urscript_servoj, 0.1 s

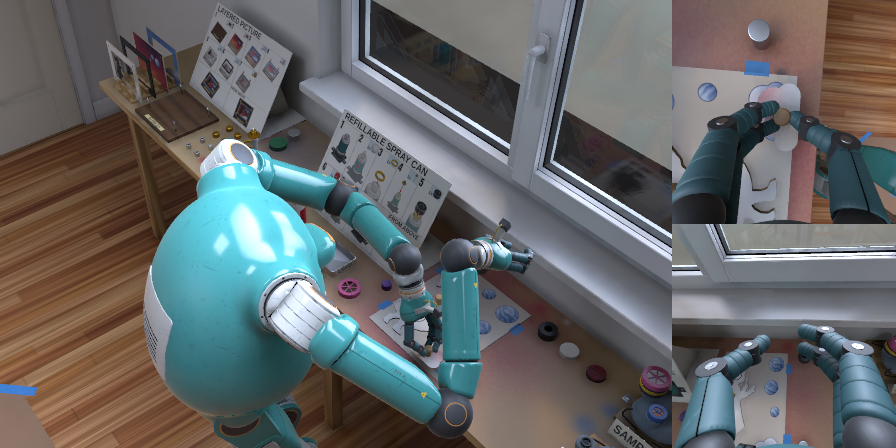R joints 50 48 -15 128 38 -81 125, 553 -166 307, 81 29 -51, 34 -94 0, 30, tips 0 -24 146, 12 23 146, -12 23 147. L joints 67 16 -64 100 51 -77 105, 364 -149 52, 9 -40 -91, -96 -28 3, 9, tips 0 13 145, 12 -13 147, -12 -12 146. Torso joints 464. Base. Camera -293 -1191 1562, 28 68 -68, 92 -39 -1
servoj([0.8707, 0.8441, -0.2654, 2.2311, 0.6654, -1.4183, 2.1886]) # right
rq_move(194) # right
set_thumb([0.000, -0.024, 0.146]) # right
set_index([0.012, 0.023, 0.146]) # right
set_middle([-0.012, 0.023, 0.147]) # right
servoj([1.1773, 0.2757, -1.1225, 1.7466, 0.8979, -1.3432, 1.8365]) # left
rq_move(238) # left
set_thumb([0.000, 0.013, 0.145]) # left
set_index([0.012, -0.013, 0.147]) # left
set_middle([-0.012, -0.012, 0.146]) # left
set_torso([0.464])
set_base([0.000, 0.000, 0.0000])

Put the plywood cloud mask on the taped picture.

servoj([0.8695, 0.8435, -0.2661, 2.2306, 0.6648, -1.4173, 2.1884]) # right
rq_move(193) # right
servoj([1.1788, 0.2743, -1.1158, 1.6710, 0.9330, -1.2922, 1.7664]) # left
rq_move(255) # left
set_thumb([0.000, -0.001, 0.138]) # left
set_index([0.012, 0.000, 0.142]) # left
set_middle([-0.012, -0.003, 0.142]) # left
